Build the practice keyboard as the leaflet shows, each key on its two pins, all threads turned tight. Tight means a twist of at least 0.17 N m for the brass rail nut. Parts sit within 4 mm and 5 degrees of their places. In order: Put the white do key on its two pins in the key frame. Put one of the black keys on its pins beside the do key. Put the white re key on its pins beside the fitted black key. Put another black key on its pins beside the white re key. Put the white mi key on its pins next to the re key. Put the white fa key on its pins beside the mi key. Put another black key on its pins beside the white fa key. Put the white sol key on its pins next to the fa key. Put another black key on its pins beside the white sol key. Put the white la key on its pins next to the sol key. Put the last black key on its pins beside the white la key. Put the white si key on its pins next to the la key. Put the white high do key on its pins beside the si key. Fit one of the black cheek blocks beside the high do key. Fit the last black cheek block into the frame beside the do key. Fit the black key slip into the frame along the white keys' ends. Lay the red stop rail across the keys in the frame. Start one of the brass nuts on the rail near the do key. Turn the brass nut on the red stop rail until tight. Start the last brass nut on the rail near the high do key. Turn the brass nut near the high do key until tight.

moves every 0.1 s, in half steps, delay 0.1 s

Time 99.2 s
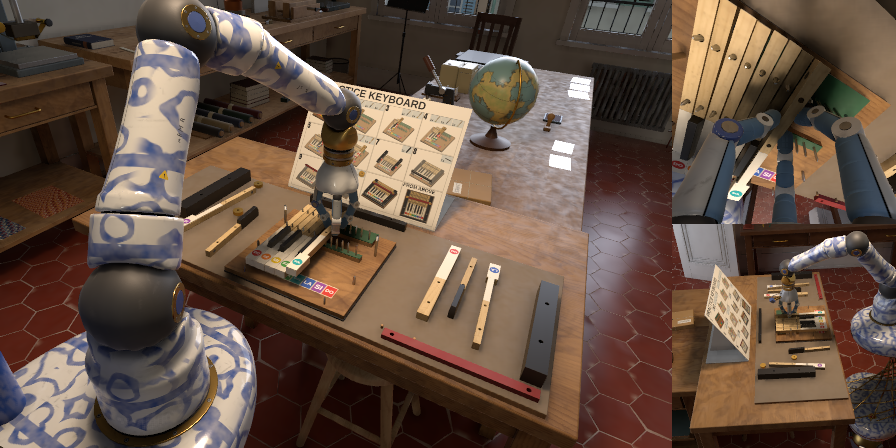C533 R503630450500600499588499453017t500488647i516510647m485511647e447529404

Rt500502500i499497500m500496500
Ri499495499m501495499
Ri499495499m501496499
Rt500502499i499498499m501498499
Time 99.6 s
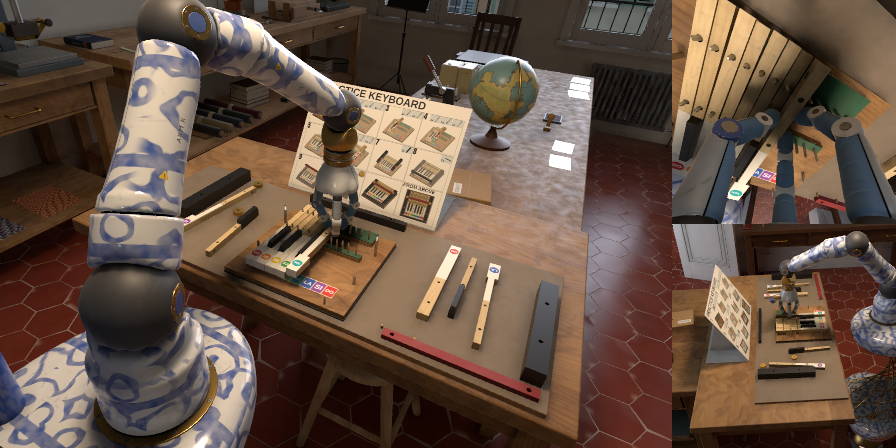C533 R503630450500600499588499453018t500487648i516511647m484511647e448529404

Rt500501499i500500499m500500499
Rt500499499i501500499m499500499
Ri502500500m498500500
Rt500497500i503500500m497500500
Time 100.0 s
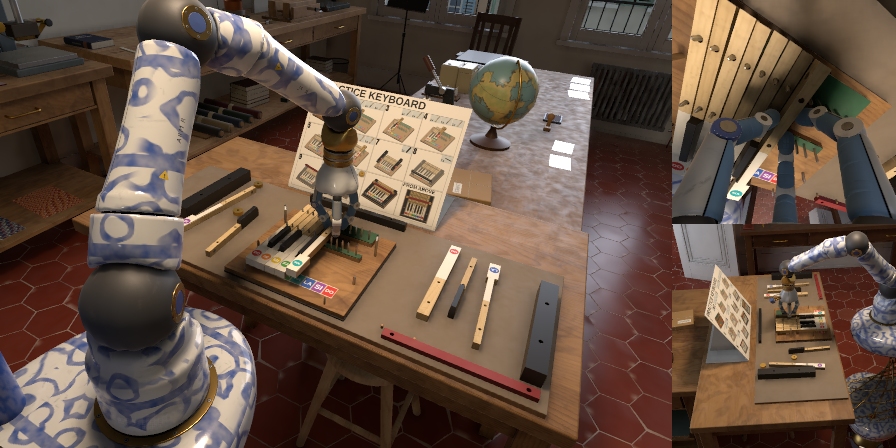C533 R503630450500600499588499453020t500487647i516512647m484512647e448529404

R500496500t500493500i505501500m495501500
R500484500t500490500i506501500m495501500
R496468501t500493500i503500500m497500500
R480450506t500498500i500499500m500499500
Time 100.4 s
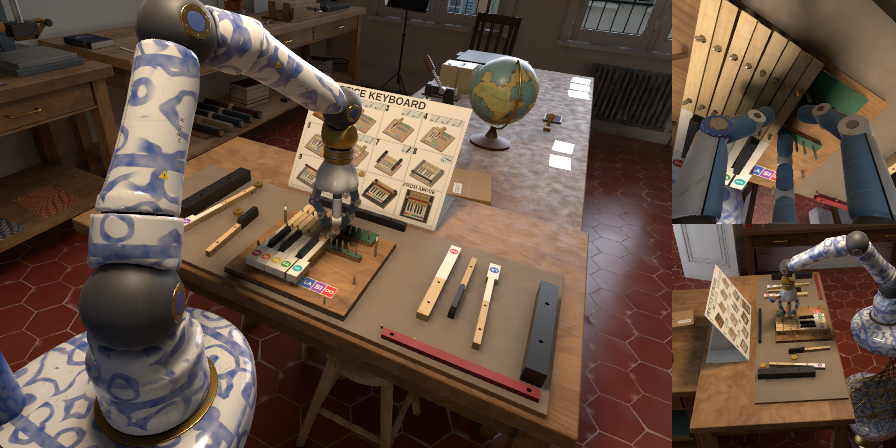C533 R503628450500600499588499453031t500479647i521513647m479513647e447529404

R458444514i497498500m503498500
R422462529500496500500i497498500m503498500e456486481
R392486539e446494488
R378500545500496500500e445498493
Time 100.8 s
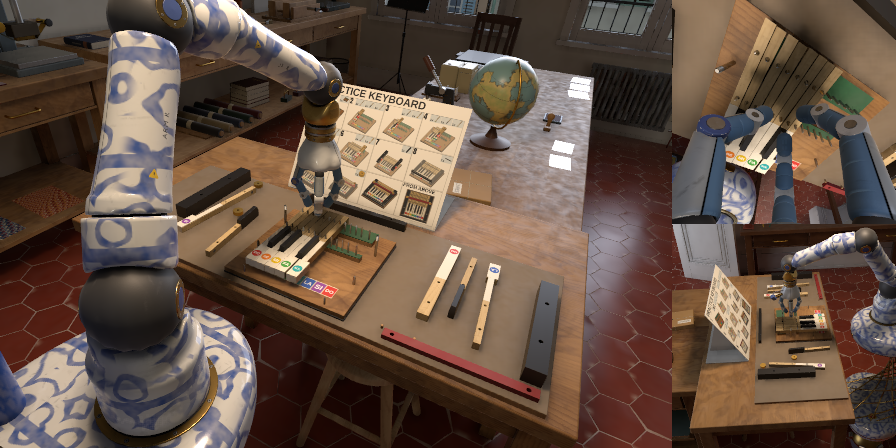C533 R491619455501600500589499455028t500478647i519511647m481511647e442525399

R378500545500494500500
R378500545
R384504542500496503500
R409524531500496503500
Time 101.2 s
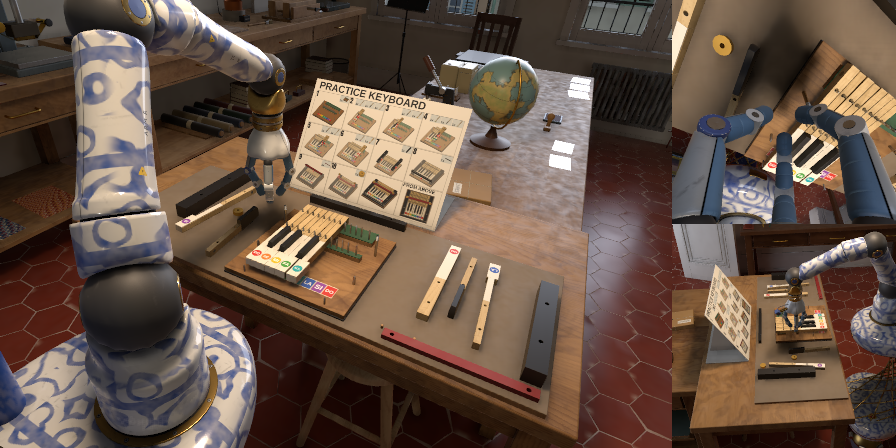C533 R464619465501600500590499457027t500478647i519511647m482511647e430525398

R442544521
R472550511
R492542503
R501522499
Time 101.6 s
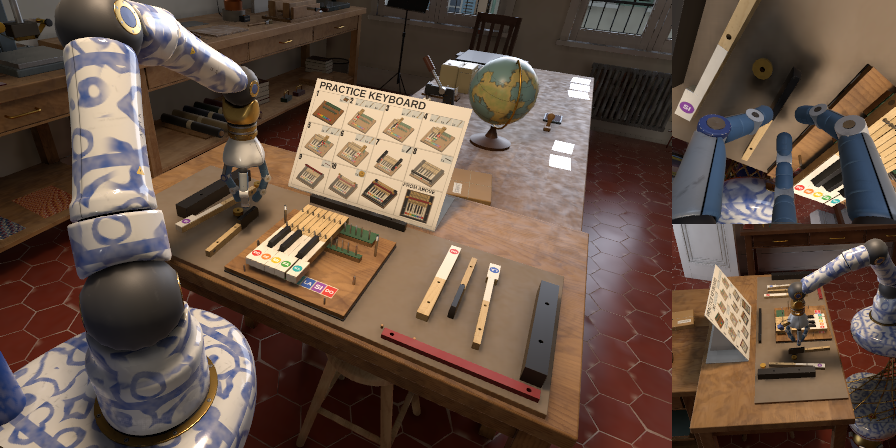C533 R453628469500600499591499459027t500478647i519511647m482511647e425529401

R501506499
hold
hold
R499516499
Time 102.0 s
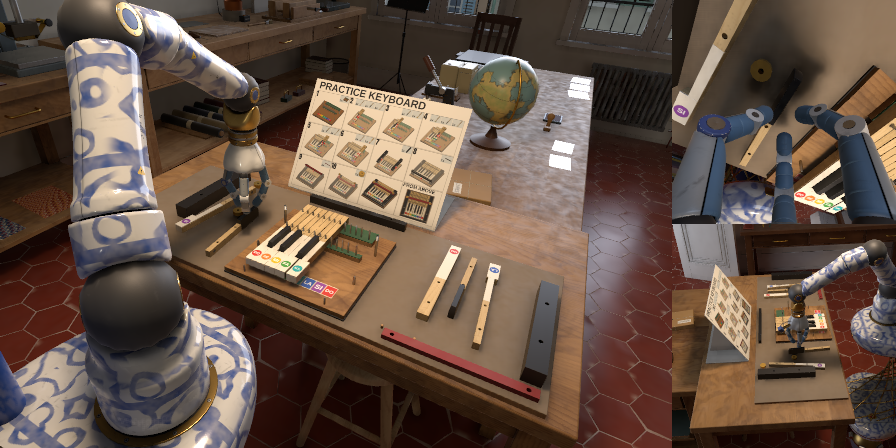C533 R453629468500600500591500459027t500478647i519511647m482511647e425530402

R497534497501498501500
R499538499
R499532499
R500520500
